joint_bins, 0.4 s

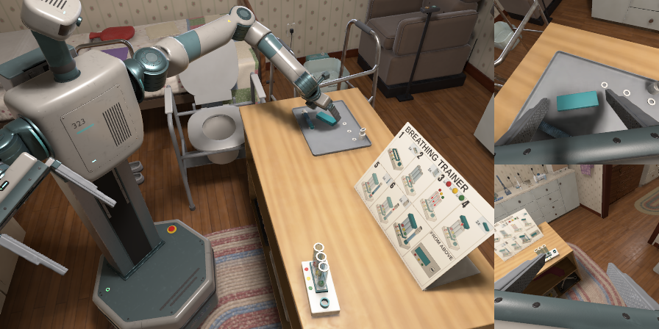R joints 90 65 -40 144 -93 92 77, 483 -264 1251, 74 27 -62, 12 -95 -28, 128. L joints 62 91 -93 95 -132 61 104, 405 826 815, 11 56 -82, 98 -19 0, 118. Torso joints 693. Base. Camera 975 -360 1780, -48 53 -70, 79 61 -7

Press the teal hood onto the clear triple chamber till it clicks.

128 128 128 128 128 128 128 255 125 124 126 122 127 124 132 236 128 128 128 128
